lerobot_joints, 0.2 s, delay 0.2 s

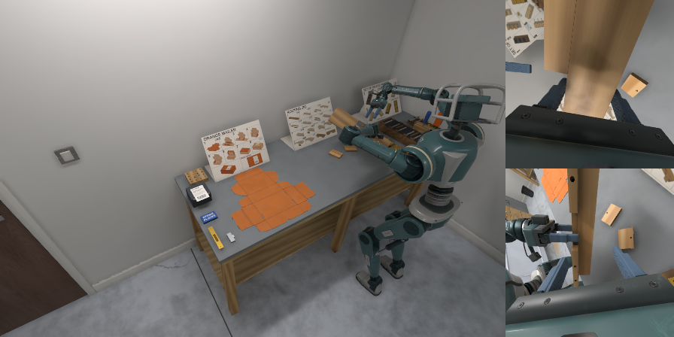R joints 109 31 -116 59 -24 79 136, 561 -134 278, -16 67 -72, 83 -30 -47, 80. L joints 104 28 -112 114 -137 47 135, 515 -10 201, 64 -43 -64, -14 75 -64, 76. Torso joints 414. Base. Camera -408 1347 1193, 66 -38 -65, -51 -86 -2
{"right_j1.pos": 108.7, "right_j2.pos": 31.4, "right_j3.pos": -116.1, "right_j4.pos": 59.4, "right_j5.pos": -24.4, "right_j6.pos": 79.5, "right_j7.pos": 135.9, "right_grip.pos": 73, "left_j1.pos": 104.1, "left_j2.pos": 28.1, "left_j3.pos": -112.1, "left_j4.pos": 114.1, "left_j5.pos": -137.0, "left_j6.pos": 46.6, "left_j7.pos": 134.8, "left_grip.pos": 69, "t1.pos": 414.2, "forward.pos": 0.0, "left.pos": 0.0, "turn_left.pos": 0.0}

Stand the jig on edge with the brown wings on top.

{"right_j1.pos": 104.6, "right_j2.pos": 25.4, "right_j3.pos": -115.6, "right_j4.pos": 59.3, "right_j5.pos": -19.1, "right_j6.pos": 69.9, "right_j7.pos": 151.0, "right_grip.pos": 73, "left_j1.pos": 104.0, "left_j2.pos": 28.4, "left_j3.pos": -112.0, "left_j4.pos": 114.5, "left_j5.pos": -137.7, "left_j6.pos": 46.8, "left_j7.pos": 135.2, "left_grip.pos": 60, "t1.pos": 414.4, "forward.pos": 0.0, "left.pos": 0.2, "turn_left.pos": 0.0}
